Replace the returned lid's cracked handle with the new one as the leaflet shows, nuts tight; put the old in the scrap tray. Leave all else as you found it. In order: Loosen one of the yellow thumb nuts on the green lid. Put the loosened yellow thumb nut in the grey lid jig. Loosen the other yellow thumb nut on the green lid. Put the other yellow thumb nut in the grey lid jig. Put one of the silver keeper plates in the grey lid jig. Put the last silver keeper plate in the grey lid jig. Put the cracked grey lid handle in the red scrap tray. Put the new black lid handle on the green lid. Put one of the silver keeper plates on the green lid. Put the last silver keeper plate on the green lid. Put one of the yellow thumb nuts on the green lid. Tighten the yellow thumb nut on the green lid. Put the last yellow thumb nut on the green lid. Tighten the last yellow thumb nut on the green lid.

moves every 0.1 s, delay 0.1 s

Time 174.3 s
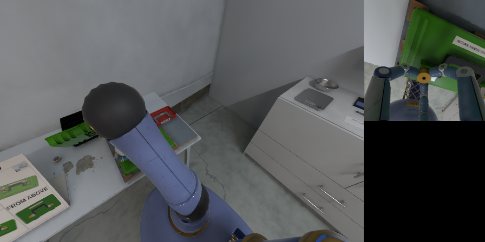C548 R434664335500600500593500536023t500480632i516509632m483509632e469543291

R500500500500559500500
R500499500500559500500
R500500500500560500500e484506484
R500500500499556500500e476511476
R499500500500535500500
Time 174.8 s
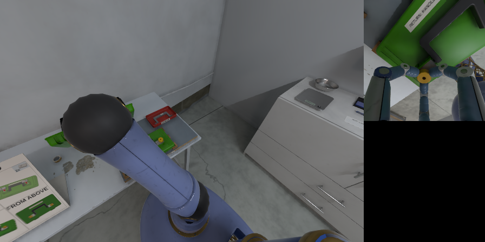C548 R434664335500600500580501440023t500480632i516509632m483509632e464545284

hold
hold
hold
Rt500502499i497498498m503498498e497502498
R500500501500497500500t500499500i499500500m501500500
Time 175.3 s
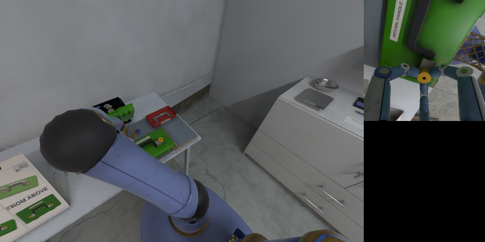C548 R434664335500600501548501412023t500480632i517509632m483509632e459547279

R500499501500495500500i501500500m499500500e496502497
R500500500500489500500t500498500i501501500m499501500e497502498
R500500500500471499500t500498500i502501500m499501500
R501500500500452499500t500497500i502501500m498501500
R500500500500443500500i502501500
